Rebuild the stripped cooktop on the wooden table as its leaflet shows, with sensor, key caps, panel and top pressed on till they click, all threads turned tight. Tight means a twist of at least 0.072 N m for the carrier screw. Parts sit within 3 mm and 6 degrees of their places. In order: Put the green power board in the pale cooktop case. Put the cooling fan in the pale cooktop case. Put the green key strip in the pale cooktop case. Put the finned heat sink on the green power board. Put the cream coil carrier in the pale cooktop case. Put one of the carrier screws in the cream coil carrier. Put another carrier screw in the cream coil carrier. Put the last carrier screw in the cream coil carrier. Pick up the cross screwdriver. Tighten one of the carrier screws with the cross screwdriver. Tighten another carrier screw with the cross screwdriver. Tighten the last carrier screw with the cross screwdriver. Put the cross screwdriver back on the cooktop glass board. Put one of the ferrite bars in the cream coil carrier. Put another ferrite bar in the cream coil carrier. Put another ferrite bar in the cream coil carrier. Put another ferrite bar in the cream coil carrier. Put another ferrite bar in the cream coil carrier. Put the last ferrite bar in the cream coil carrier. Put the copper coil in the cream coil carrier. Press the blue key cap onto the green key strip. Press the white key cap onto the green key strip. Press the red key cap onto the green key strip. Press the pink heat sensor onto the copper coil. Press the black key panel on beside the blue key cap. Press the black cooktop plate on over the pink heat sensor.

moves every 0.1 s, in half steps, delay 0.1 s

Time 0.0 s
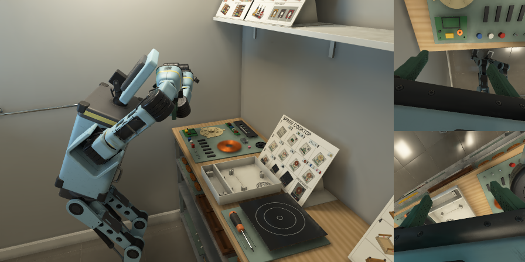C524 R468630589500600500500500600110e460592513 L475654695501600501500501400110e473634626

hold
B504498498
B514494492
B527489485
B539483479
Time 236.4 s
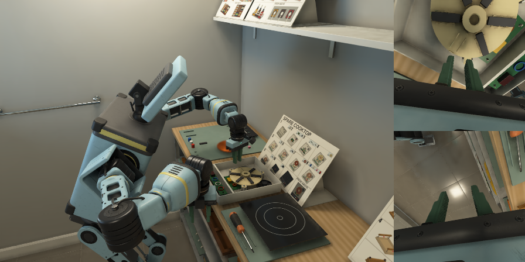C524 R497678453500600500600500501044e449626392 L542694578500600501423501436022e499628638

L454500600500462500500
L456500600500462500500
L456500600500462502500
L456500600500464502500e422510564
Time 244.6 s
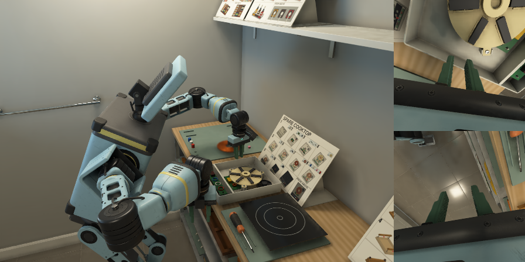C524 R497678453500600500600500501044e449626392 L546694589500600500417500444022e494629645

L488500603502448500500e449498555
L490500604502448500500e449500549
L490498606500448500500
L488502605500446500500
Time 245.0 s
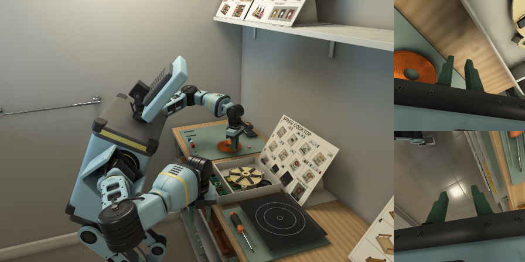C524 R497678453500600500600500501044e449626392 L544694612500600500446500416022e483629658

L488502603500448500500
L488500603500448500500
L488500603500446502500e458504528
L490500602502448502500
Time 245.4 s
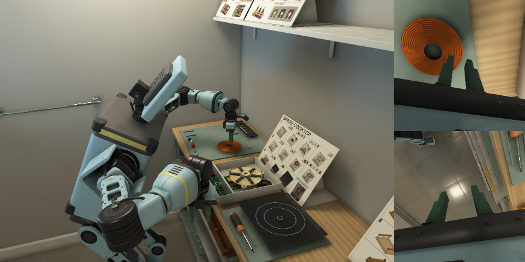C524 R497678453500600500600500501044e449626392 L541694636500600500484500401022e471632667

L491506596502452500500
L491518584500458498500
L495528560500470498500
L496538532502484500500
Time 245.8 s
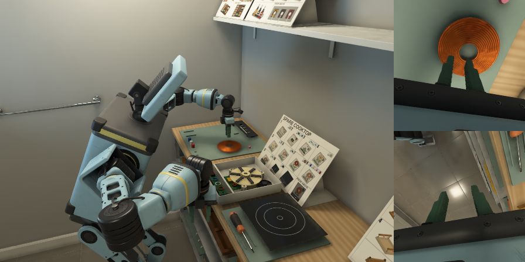C524 R497678453500600500600500501044e449626392 L539695656500600500521500402022e464634671

L499532510
L500514500500500500500
hold
hold
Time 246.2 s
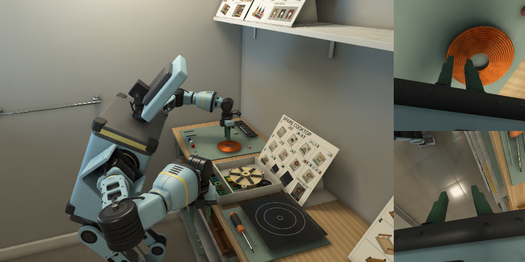C524 R497678453500600500600500501044e449626392 L538702661500600500528500404022e463636672

hold
L502500500500500500540
L500500500500500500540
L500500500500500500540
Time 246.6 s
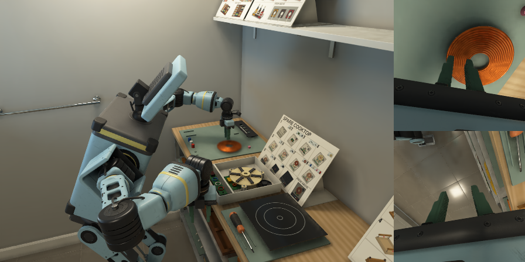C524 R497678453500600500600500501044e449626392 L539701661500600500528500404029e463636672

L500500500500500500528
hold
hold
L498508500
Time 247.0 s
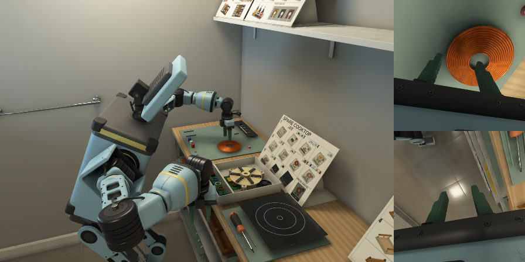C524 R497678453500600500600500501044e449626392 L538701661500600500528500404063e463636672

L492522498500498500500
L490532497
L494534500
L500526500
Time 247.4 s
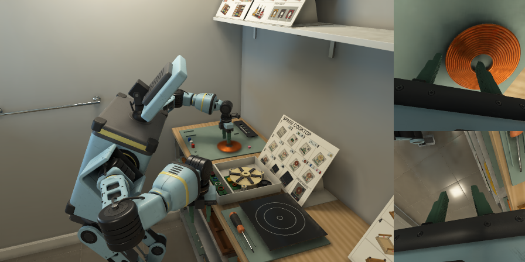C524 R497678453500600500600500501044e449626392 L537707660500600500529500404064e462637672

hold
hold
hold
L500500500500500500478
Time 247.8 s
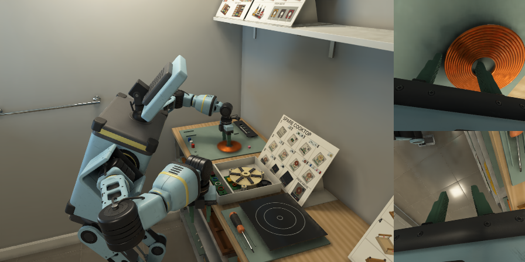C524 R497678453500600500600500501044e449626392 L537709660500600500529500404064e463638672

hold
L500500500
hold
L500486500
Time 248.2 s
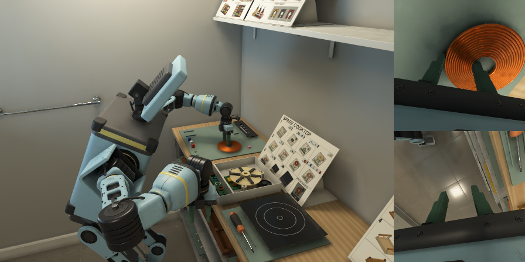C524 R497678453500600500600500501044e449626392 L537709660500600500529500404053e463638672

L500460498e498484502
L503436484e498476500
L506428462
L510442436
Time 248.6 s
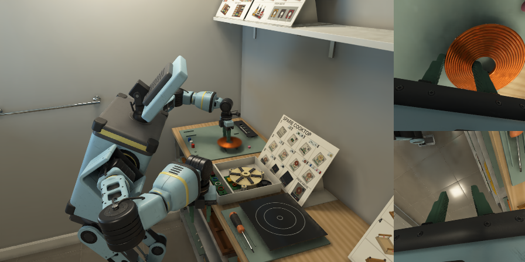C524 R497678453500600500600500501044e449626392 L537699658500600500529500404053e462635672

L511470414
L514488401
L514496397e543488476
L512498397e546484473
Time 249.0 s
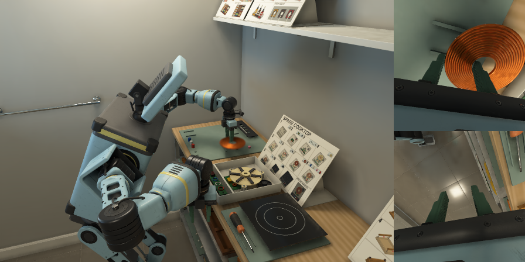C524 R497678453500600500600500501044e449626392 L540694639500600501529501404053e468632669

L512498397e548484465
L514496397e552486461
L514498397e553490455
L514498397e553490451
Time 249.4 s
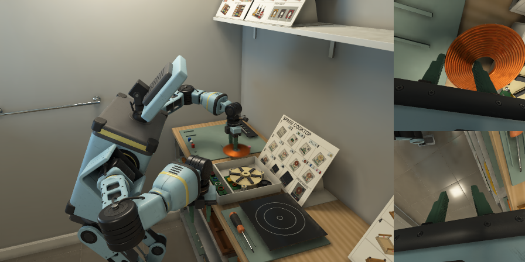C524 R497678453500600500600500501044e449626392 L543694616499600501529501404053e479629661

L512498397e551488447
L512498397
L514498397
L514498399
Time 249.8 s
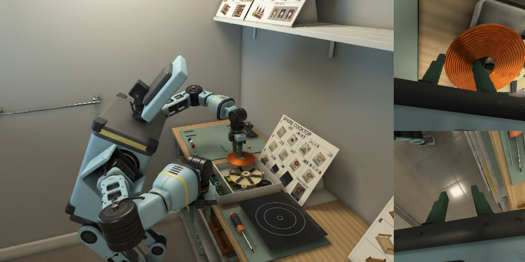C524 R497678453500600500600500501044e449626392 L546694593499600501529501404053e491627649

L512496401498502500500e544494430
L509504418e536496438
L507512444
L504514470
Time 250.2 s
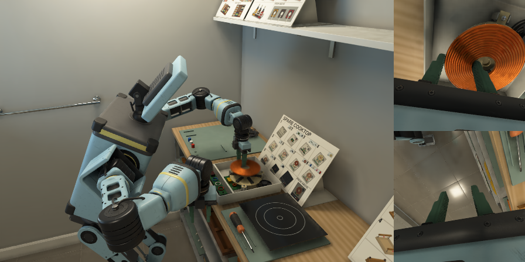C524 R497678453500600500600500501044e449626392 L549695574499600501528501404053e501626634

hold
hold
L500498500
hold
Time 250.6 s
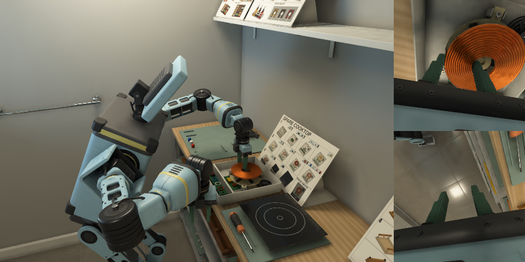C524 R497678453500600500600500501044e449626392 L549696571499600501529501404053e503627631

hold
L500510500
L498522500498500498500
L498516502
hold
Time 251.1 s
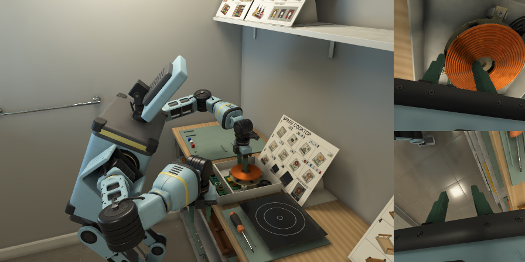C524 R497678453500600500600500501044e449626392 L549699571500600501529501404053e503629631

hold
hold
L500498498500500498500
L500500498
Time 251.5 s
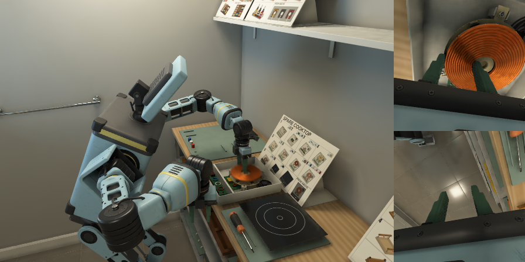C524 R497678453500600500600500501044e449626392 L549700571500600501529500404053e503629631

L500504498
L500506498
L500504500
hold
